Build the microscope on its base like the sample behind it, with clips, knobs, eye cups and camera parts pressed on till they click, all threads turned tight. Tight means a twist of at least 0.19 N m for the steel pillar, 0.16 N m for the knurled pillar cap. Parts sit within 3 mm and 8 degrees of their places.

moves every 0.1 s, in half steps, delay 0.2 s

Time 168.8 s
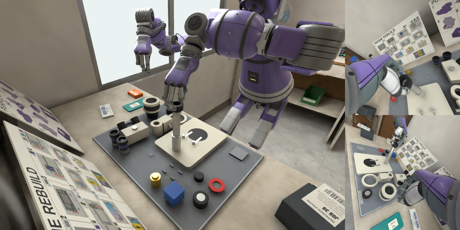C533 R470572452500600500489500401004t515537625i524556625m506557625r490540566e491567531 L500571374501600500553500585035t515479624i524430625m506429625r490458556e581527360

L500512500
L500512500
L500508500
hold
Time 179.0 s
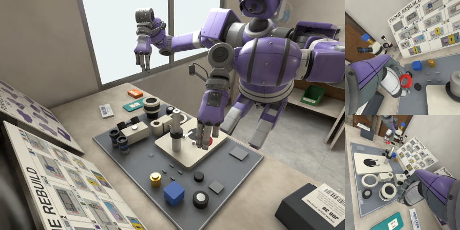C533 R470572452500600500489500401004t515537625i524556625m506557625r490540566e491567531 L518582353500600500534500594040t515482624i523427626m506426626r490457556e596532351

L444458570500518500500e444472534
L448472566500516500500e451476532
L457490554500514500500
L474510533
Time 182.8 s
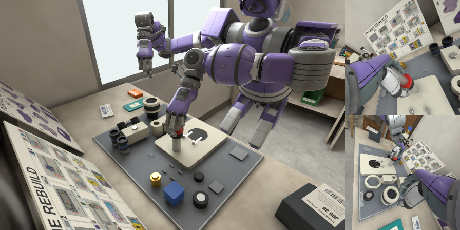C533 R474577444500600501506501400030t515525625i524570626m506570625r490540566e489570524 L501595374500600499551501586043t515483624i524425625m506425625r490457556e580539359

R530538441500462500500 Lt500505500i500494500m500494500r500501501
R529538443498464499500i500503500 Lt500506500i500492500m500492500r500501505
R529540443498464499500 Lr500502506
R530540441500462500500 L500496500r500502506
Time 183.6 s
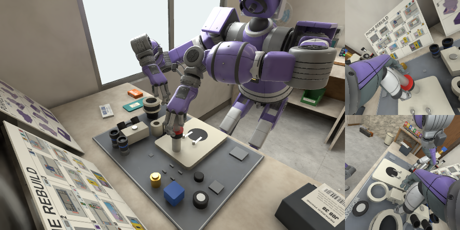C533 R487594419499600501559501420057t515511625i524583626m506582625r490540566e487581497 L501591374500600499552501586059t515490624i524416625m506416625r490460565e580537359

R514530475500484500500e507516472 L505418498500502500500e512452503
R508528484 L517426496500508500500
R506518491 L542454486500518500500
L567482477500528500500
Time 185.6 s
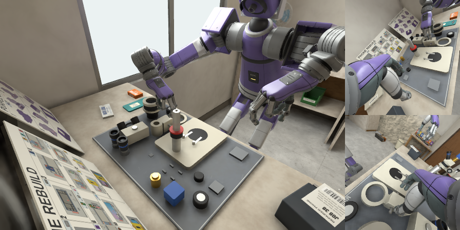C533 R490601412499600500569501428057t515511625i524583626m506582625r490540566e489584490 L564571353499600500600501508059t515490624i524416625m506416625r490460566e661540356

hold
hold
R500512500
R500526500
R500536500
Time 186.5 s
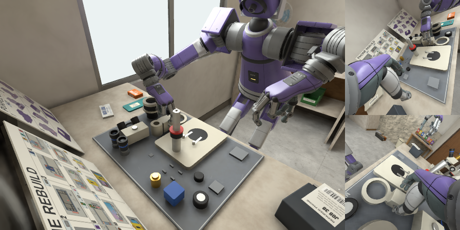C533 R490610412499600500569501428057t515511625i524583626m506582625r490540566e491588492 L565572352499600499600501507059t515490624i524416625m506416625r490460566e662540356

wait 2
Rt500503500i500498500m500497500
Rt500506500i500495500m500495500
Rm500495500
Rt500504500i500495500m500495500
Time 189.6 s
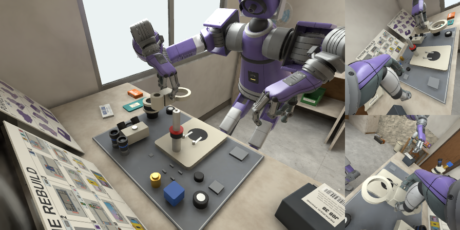C533 R495573405499600501569501428038t515521624i524573625m506574625r490543556e483567479 L565571352499600499600501507059t515490624i524416625m506416625r490460566e661540356

R548446427
R551466426
R546488432
R532504452499498502500
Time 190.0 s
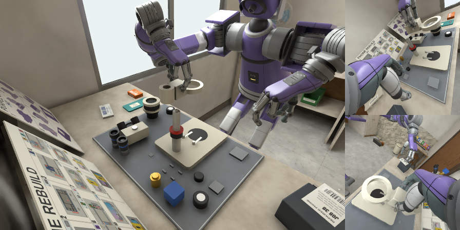C533 R505562390500600501570501429038t515521624i524573625m506574625r490543556e486558462 L565571352499600499600501507059t515490624i524416625m506416625r490460566e662541356

R517514472
R506510490498500499500
hold
hold
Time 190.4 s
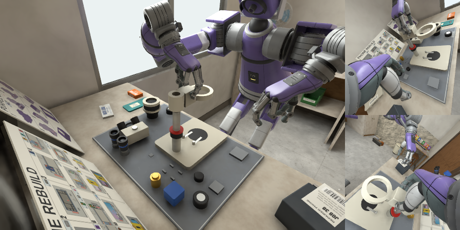C533 R510564382500600501571501429038t515521624i524573625m506574625r490543556e489558456 L565571352499600499600501507059t515490624i524416625m506416625r490460566e662541356

hold
hold
R499502502
R499506502499500502500
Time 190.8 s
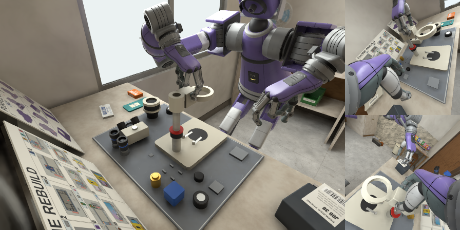C533 R510564382500600501571501429038t515521624i524573625m506574625r490543556e489558456 L565571352499600499600501507059t515490624i524416625m506416625r490460566e662541356

R499508502
R500508500
R500508500
R500508500
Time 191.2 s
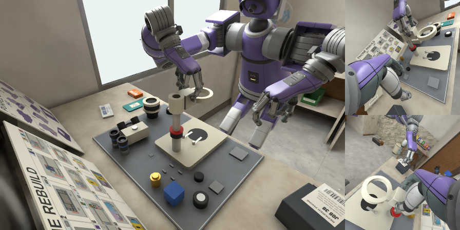C533 R510566383499600501571501429038t515521624i524573625m506574625r490543556e489560457 L565571352499600499600501507059t515490624i524416625m506416625r490460566e662541356

R500508500
R500510500
R500508500
R501508503
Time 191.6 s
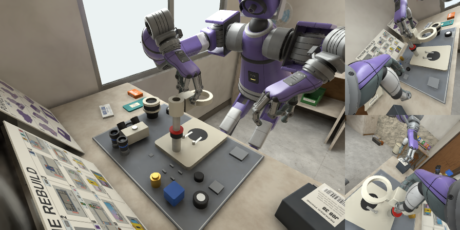C533 R510569383499600501571501429038t515521624i524573625m506574625r490543556e489561457 L565571352499600499600501507059t515490624i524416625m506416625r490460566e662541356

R501508503
R500508500
R500508500
R500508500
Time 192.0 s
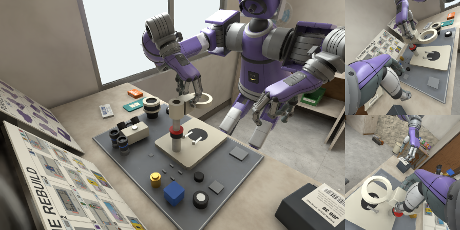C533 R510571383499600501571501429038t515521624i524573625m506574625r490543556e489563458 L565571352499600499600501507059t515490624i524416625m506416625r490460566e662541356

R500508500
R500508500
R500508500
R500508500
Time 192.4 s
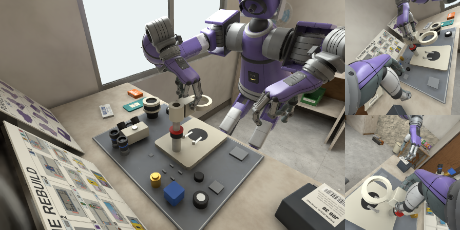C533 R510573383499600501571501429038t515521624i524573625m506574625r490543556e489564459 L565571352499600499600501507059t515490624i524416625m506416625r490460566e662541356

R500508500
R500508500
R500508500
R500510500
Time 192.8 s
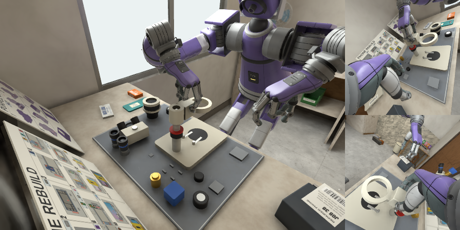C533 R510576383499600501571501429038t515521624i524573625m506574625r490543556e489566459 L565571352499600499600501507059t515490624i524416625m506416625r490460566e662541356

R500508500
R500508500
R500508500
R500508500
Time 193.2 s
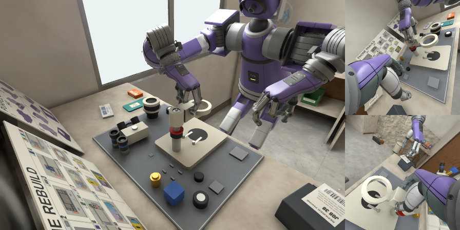C533 R510578383499600501571501429038t515521624i524573625m506574625r490543556e489567460 L565571352499600499600501507059t515490624i524416625m506416625r490460566e662541356

R500508500
R500510500t502535488m500483495r500501500
R500510500
R500508500
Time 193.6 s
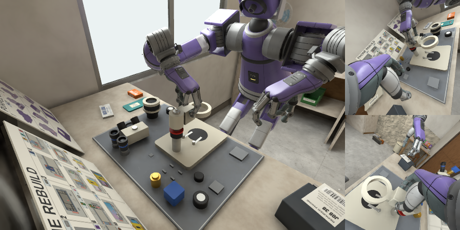C533 R510581383499600501571501429038t515521624i524573625m506574625r490543556e489569461 L565571352499600499600501507059t515490624i524416625m506416625r490460566e662541356

R500508500
R500508500
R500508500
R500508500
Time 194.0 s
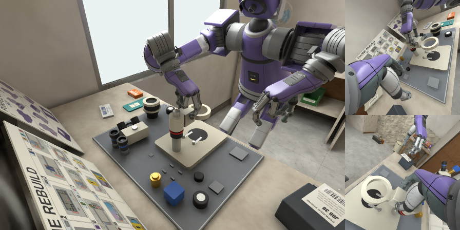C533 R510583383499600501571501429038t514521624i524573625m507574625r490543556e489570461 L565571352499600499600501507059t515490624i524416625m506416625r490460566e662541356

hold
hold
hold
R500504500t501519496i499490498m499491498 L486512497t500495500i500505500m500505500
Rt499500500i500499500m500499500 L470524495501500498500
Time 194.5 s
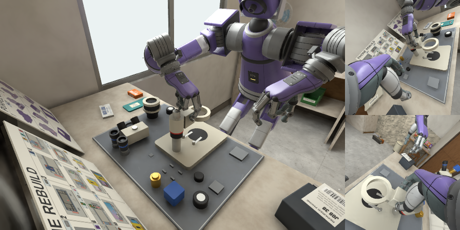C533 R510584383499600501571501429038t514521624i524573625m507574625r490543556e490571462 L565571352499600499600501507059t515490624i524416625m506416625r490460566e662541356

Rt500499500i500501500m500501500 L449538493t500495500i500505500m500505500e458498477
Rt500499500i500502500m500502500 L431550490500498500500t500499500i500501500m500501500e442498473
Rt500499500i500503500m500502500 L423558489t500495500i500503500m500503500r500500499
Rt500498500i500503500m500503500 L419560487500498500500t500499500i500502500m500502500r501500500
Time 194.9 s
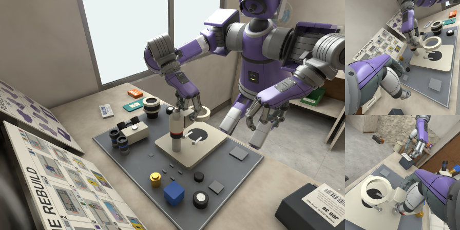C533 R510584383499600500571501429042t514518625i524575625m507575625r490543556e490570462 L557578351500600500600500507049t515485624i524421625m506421626r490460566e652540352

Rt501492499i500507500m500509500r500498504 L417562487t500498500r501500500
Rt501494499i499505500m500510500r500497506 L417562487499498502500r500500501
Rm499510500r500497507 L416562488
R500498500t500500501r500499505 L419560487499498502500e421518492
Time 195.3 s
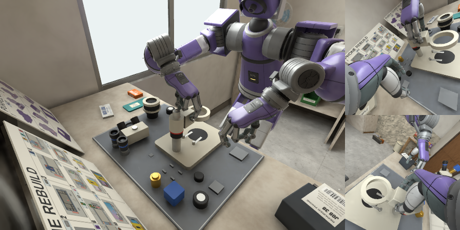C533 R510585383499600501571501429052t515513624i524580625m507580625r490542558e490571462 L539591348501600500600499509045t515483624i524423626m506423626r491460566e635544347

R500484500t500501501r500500504 L425560488500498500500
R499468502m500497500 L437554490
R493458512500502500500t500501500m500494501 L459542495499498502500
R485460526500506500500 L480530496
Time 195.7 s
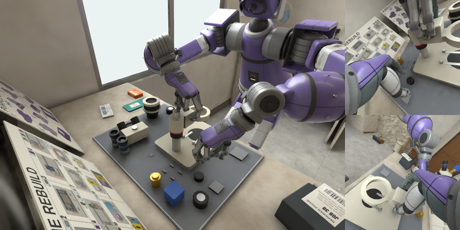C533 R510582383499600501571501429058t515512625i523582625m506588625r490540565e489569461 L522604346501600501600499510045t515483624i524423626m506423626r490460566e619549346

R475470546500516500500m500497500 L493516497
R464486563500526500500e473502573 L498506499
R454494579500532500500
R449494585500534500500
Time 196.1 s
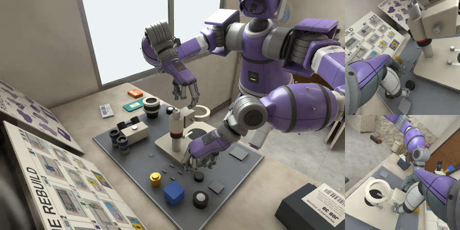C533 R506575390499600501564501423054t515513625i523582625m506582625r490540566e485567470 L518609345500600500599500511045t515483624i524423626m506423626r490460566e616551346

R450494588501532498500
R450496588501532498500 L500500500
R451496586500532500500
R449496585500532500500
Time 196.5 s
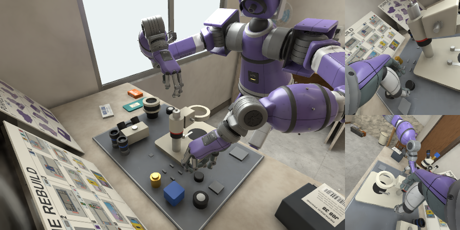C533 R495574409499600500543500410054t515513625i523582625m506581625r490540566e482568491 L518609345500600500599500511045t515483624i524423626m506423626r490460566e616551346

R449494585501532498500
R450494588503532499500
R449496590502532501500
R451496586500530500500
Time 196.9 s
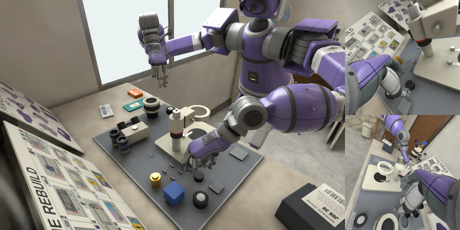C533 R484573428500600500520500402054t515513625i523582625m506581625r490540566e483565514 L518610345500600500599500511045t515483624i524423626m506423626r490460566e616551346

R454496579500528500500
R460496568500526500500
R470498548500518500500
R481500531502512501500
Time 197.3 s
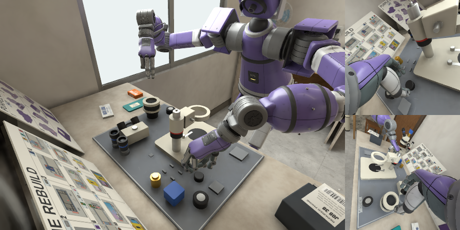C533 R473572446500600500497500400054t515513625i523582625m506581625r490540566e490557534 L518609345500600500599500511045t515483624i524423626m506423626r490460566e616551346

R490500513
hold
R500500500
hold
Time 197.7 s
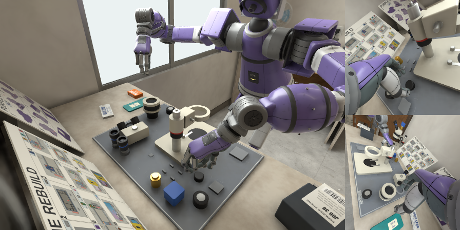C533 R470572451500600501489501401054t515513625i523582625m506581625r490540566e493553539 L518609345500600500599500511045t515483624i524423626m506423626r490460566e616551346

L500502500
L500512500
L500526500
L500536500
L500538500
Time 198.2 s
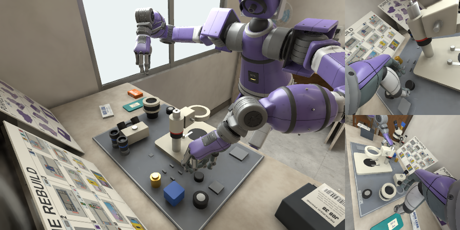C533 R470572452500600501490501401054t515513625i523582625m506581625r490540566e493553539 L518611345500600500599500511045t515483624i524423626m506423626r490460566e616552346

L500532500
L502526501
L500516500
hold
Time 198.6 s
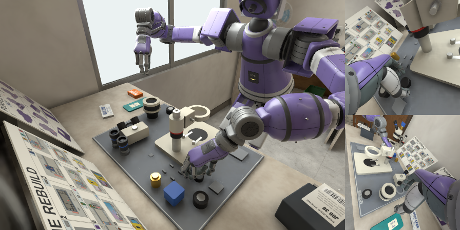C533 R470572452500600501490501401054t515513625i523582625m506581625r490540566e493553539 L518619345500600500599500511045t515483624i524423626m506423626r490460566e615556347

hold
Lt500497500i500503500m500503500
Lt500495500i500505500m500505500
Li500505500m500505500
Lt500496500i500505500m500505500
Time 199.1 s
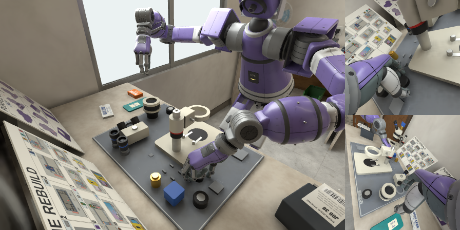C533 R470572452500600501490501401054t515513625i523582625m506581625r490540566e493553539 L518620345500600500599500511042t515481624i524425626m506425625r490460566e615556347

Lt500496500i500505500m500505500
Lt500496500i500505500m500505500
Lt500496500i500506500m500505500
Lt500498500i500506500m500505500
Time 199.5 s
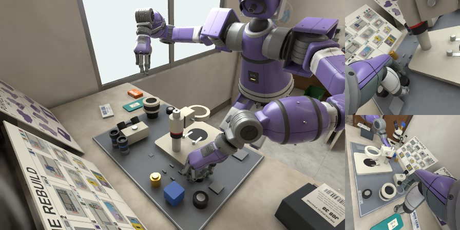C533 R470572452500600501490501401054t515513625i523582625m506581625r490540566e493553539 L518620345500600500599500511030t515476624i524431626m506431625r490460566e615556347

Lt500497499i500502499m500502499
Lt501489497i499503498m500503498r500500498
Lt502482495i499506498m500505497r500500497
Lt502482495i499508498m500507497r500500497
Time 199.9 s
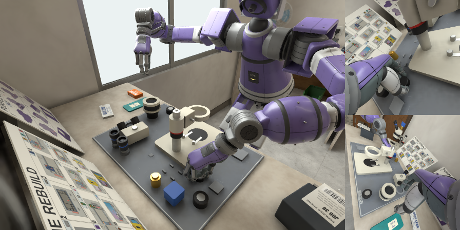C533 R470572452500600501490501401054t515513625i523582625m506581625r490540566e493553539 L518620345500600500599500511027t515476625i524435625m506434625r490460566e615556347

Li499509498m500508497r500500497
Lt501484496r500500497
Lr500500497
Lr500500497
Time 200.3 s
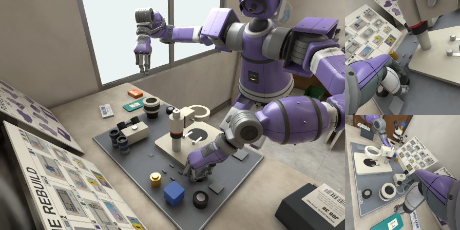C533 R470572452500600501490501401054t515513625i523582625m506581625r490540566e493553539 L518620345500600500599500511024t515473624i524434625m506434625r490460562e615556347

hold
L500496500r500499497
L500482500e499484497
Re502492505 L500464500
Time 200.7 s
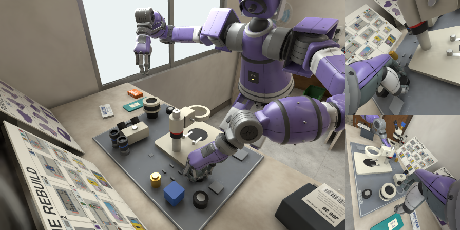C533 R470572452500600501490501401054t515513625i523582625m506581625r490540566e493553539 L518620345500600500599500511024t515473624i524434625m506434625r490460559e615556347

L500438500r500499499
L500416500
L498406506
L490398513r500499499
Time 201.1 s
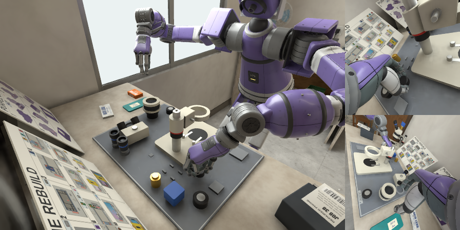C533 R470572452499600501489501401054t515513625i523582625m506581625r490540566e493552539 L518610345500600500599500511024t515473624i524434625m506434625r490458557e616550346

L483402528e482452502
L473412545
L465424557
L459432566
